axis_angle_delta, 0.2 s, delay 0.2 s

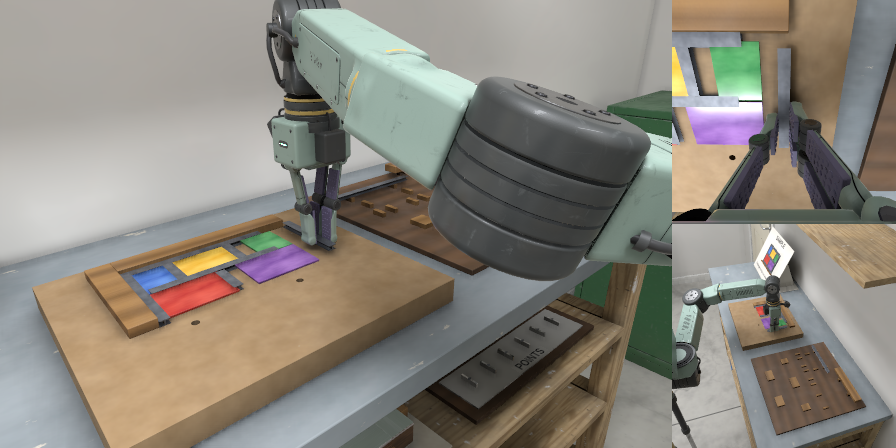R 662 247 58, 1 1 -100, 1 -100 -1, 11. Base. Camera 174 593 313, 73 -57 -39, -62 -78 -3

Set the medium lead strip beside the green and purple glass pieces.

position: 0.0 0.0 -0.7; rotation: 0.16 0.99 0.00 0.5; gripper: 0.0
base: 0.0 0.0 0.0
